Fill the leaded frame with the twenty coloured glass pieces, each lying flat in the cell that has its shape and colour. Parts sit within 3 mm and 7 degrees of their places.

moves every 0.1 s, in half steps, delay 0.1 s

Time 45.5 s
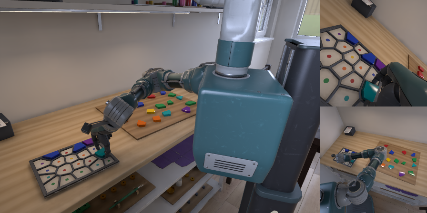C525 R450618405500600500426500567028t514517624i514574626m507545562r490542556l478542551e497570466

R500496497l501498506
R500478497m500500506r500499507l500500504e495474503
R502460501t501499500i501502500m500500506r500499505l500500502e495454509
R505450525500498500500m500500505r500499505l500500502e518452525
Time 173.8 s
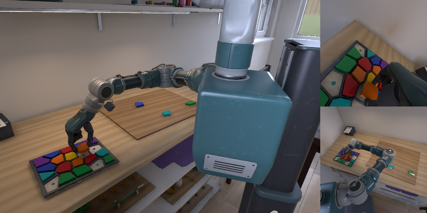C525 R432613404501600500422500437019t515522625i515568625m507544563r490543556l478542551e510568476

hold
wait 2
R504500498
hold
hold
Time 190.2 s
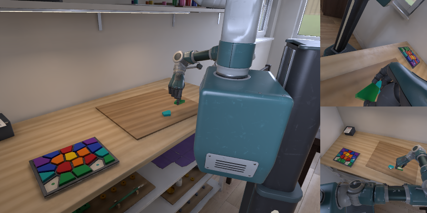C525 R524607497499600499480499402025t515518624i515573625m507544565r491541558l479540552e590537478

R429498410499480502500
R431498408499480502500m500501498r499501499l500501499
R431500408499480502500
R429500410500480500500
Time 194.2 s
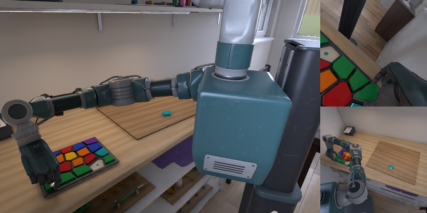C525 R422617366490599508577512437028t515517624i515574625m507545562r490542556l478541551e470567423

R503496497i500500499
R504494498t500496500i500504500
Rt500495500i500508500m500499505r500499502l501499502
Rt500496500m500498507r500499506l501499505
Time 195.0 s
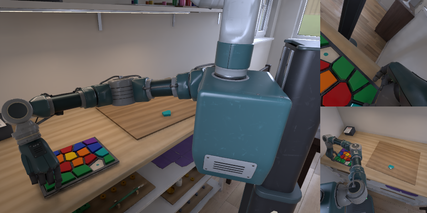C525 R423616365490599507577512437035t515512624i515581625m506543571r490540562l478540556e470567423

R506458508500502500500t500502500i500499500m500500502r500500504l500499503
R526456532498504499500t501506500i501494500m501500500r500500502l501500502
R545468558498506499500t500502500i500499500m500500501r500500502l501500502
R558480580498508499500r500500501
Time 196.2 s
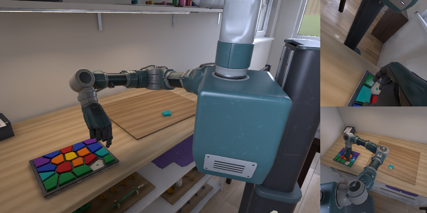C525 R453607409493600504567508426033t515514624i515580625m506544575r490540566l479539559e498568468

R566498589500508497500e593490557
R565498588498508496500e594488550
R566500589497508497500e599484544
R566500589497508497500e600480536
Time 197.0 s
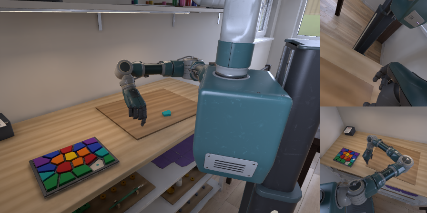C525 R481607447496600502558503418033t515514624i515580625m506544575r490540566l479539559e539561487

R566498589500508497500
R566498589498508496500
R566500589498508496500
R565504588500508497500
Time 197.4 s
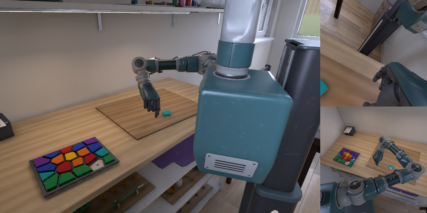C525 R495607467498600500553501415033t515514624i515580625m506544575r490540566l479539559e558555488

R566508586500508497500
R558512577500508497500
R548516564500506497500
R535516545500504497500
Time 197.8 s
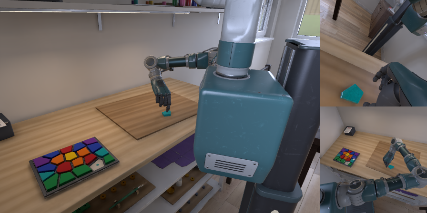C525 R508609485500600499548499412033t515514624i515580625m506544575r490540566l479539559e569550487

R524516528
R511510512
hold
hold
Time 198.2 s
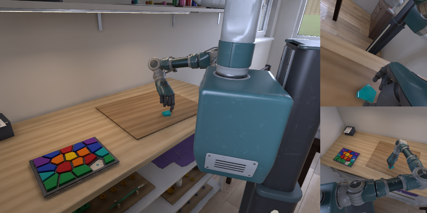C525 R512612490501600498546498411033t515514624i515580625m506544575r490540566l479539559e571549486

R501498496
R501500496
R501512490502502501500
R497524485t500503500i500497500
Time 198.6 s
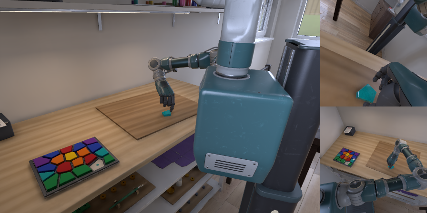C525 R512612490501600499546498411033t515514624i515580625m506544575r490540566l479539559e571549486

R497528487t500505500i500495500
R499526494t500505500
R503516497t500505500i500495500
R501506498t500504500i500495500
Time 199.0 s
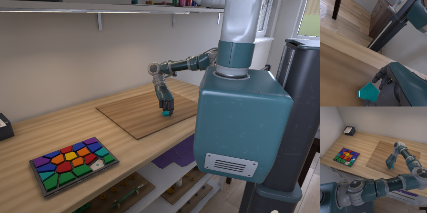C525 R511618488501600499546499411027t515518624i515576625m506544575r490540566l479539559e570550486

Rt500504500
Rt500504500i500495500
Rt500499500i500495500
Rt500502500i500498500
R503496497t501507499i501494499m500500498r500500499l500500499
R503476497t501512498i501492498m500500497r500500497l500500497
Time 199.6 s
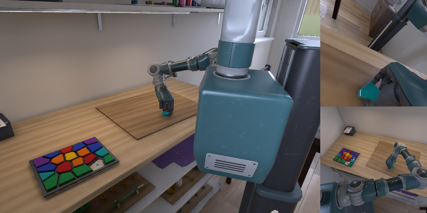C525 R511619488500600499546499411023t515520625i515571626m506544575r490540566l479539559e570550487

R498454493499498502500i501491498
R482446469499494502500t501512498i501490498m500500497r500500497
R465452442500492500500m500500497r500500497l501501498
R452468421501490498500t500511498m500500497l501501498
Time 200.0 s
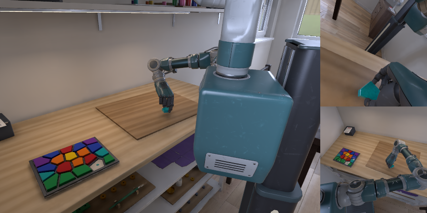C525 R510611486500600498547499412020t515522624i515571625m506544571r490540563l479539557e571549486

R443484409502488501500i501489498m500500497r500500497l501501498
R440494403500488500500m500500497r500500497l500500498
R440498400500488500500e431528508
R440500400499488502500t501510498m500500497r500501497l500500498e427524504
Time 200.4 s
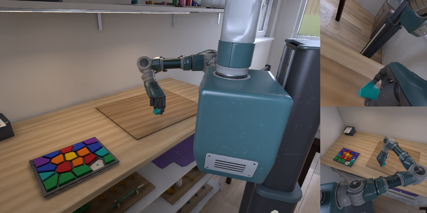C525 R499607468500600500555499416020t515522624i515571625m506544567r490540560l479540554e561554488

R441498402499488502500
R441500402499488502500m500500497l500501498
R441500402499488502500
R441498402500488500500m500501498r499501499
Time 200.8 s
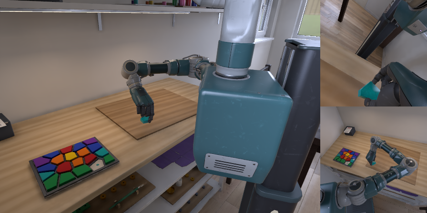C525 R486607448500600499562500422020t515522624i515571625m506544564r490541557l479541552e544560488

R441498402500488500500
R441498402500488503500e399520465
R441500402500488503500e401514459
R441500402499488502500e400514451
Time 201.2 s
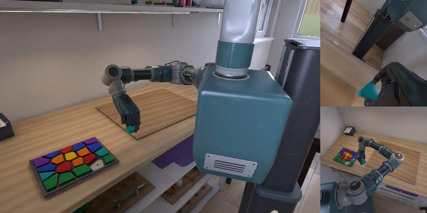C525 R473607427500600500569500428021t515522624i515571625m506545563r490542556l478541551e522566482

R441502402500488500500e402516442
R441504402500488500500e406514435
R445510404499488502500e413510430
R451516415500488503500
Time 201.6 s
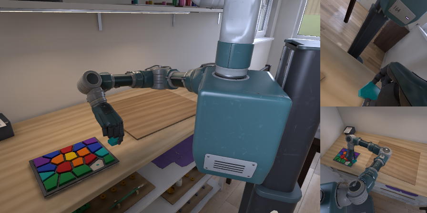C525 R460607406501600500575499434021t515522624i515571625m506545562r490542556l478541551e500569470

R460520430500490503500
R473522451
R484520469500496500500
R493512486
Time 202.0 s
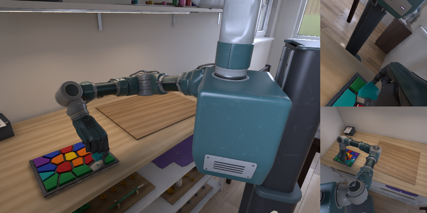C525 R451612391500600500580500439021t515522624i515571625m506545562r490542556l478541551e488572457

hold
R501498498
hold
R503500497500500503500
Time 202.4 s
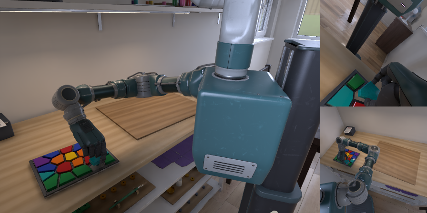C525 R450613390500600500580500440021t515522624i515571625m506545562r490542556l478541551e487572455

R504508495504500508500
R504514495508500512500
R505516494511498515500
R505512494510498513500t501508499i501492499r500501500
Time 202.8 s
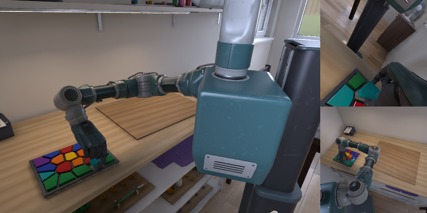C525 R450615390495600503580505440021t515522624i515571625m506545562r490542556l478541551e487572456

R504508495506500508500t500503500i500497500
Rt500499500i500501500r500499500
R501502498t500499500i500501500r500499500
R501500498t500501500i500499500
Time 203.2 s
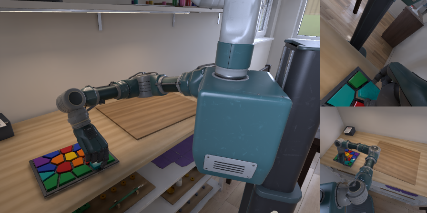C525 R450617389489599508580513441022t515521625i515572626m506545562r490542556l478541551e487572456

R501498498t500501500i500499500
R501494498t500498500i500503500
Rt500493499i500508499m500499504r500499502l500499502
Rt500493499i500508499m500498507r500499506l500498505
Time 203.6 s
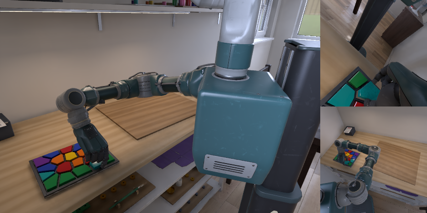C525 R450617389489599508580513441024t515520625i515573626m506545562r490541556l478541551e487572456

Rt500496500i500504500m500498508r500500505
Rm500500506r500500503
R501496498m500501505r500500502l501500502
R501478498500502500500r500500502
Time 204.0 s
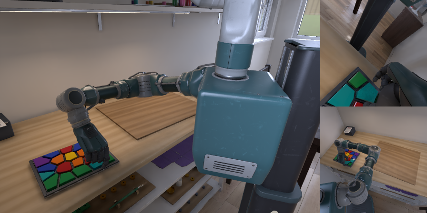C525 R450616389489599508580513441032t515514624i515579625m506543571r490541561l478539556e487572456

R500454497500506500500t500498500i500502500r500500502l501500502
R497430497497512500500t500492500i500508500m500500501r500500502e496466507
R490416497494518498500t500487500i500513500r500500502l500500502e496462507
R476406498494524495500t500483500i500517500r500500502e490458499
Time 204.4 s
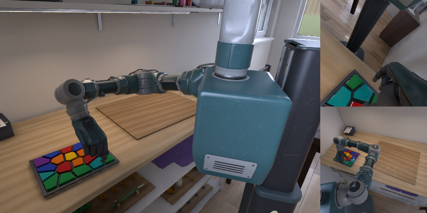C525 R450608389490599507577512438035t515512625i515581626m506544574r490540564l479539558e487568457

R457408495494526492500t500482499i500517499e482460487
R433430493492528494500t501486498i501514498e470468470
R414460491494526495500e465476458
R411482491497524495500e464480452
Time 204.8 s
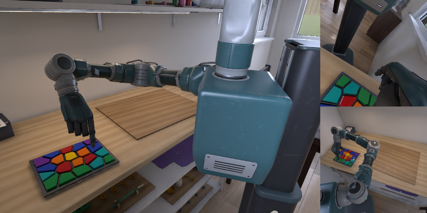C525 R441589389495600503565506424067t515491624i515603625m506544574r490540566l478539559e483560455

R420496493497520495500
R441500495497514497500t500499500
R463500498498510499500
R483500496
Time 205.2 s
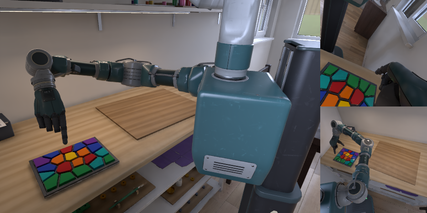C525 R425587388500600500553500415071t515488623i516606624m506544574r490540566l478539559e477557445

hold
R501502498500500503500
hold
R501500498
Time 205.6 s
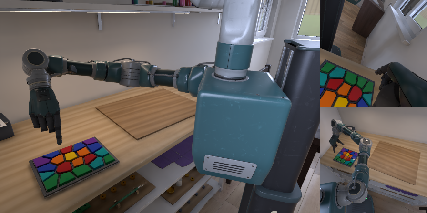C525 R422587387500600500551500414072t515488623i516606624m506544574r490540566l478539559e476557443

hold
hold
hold
hold
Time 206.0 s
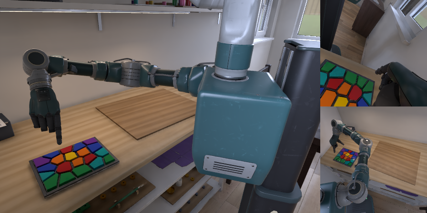C525 R422587388500600500551500414072t515488623i516606624m506544574r490540566l478539559e476557444

hold
hold
hold
hold
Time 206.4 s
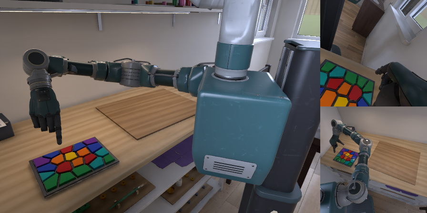C525 R422587388500600500551500414072t515488623i516606624m506544574r490540566l478539559e476557444

hold
hold
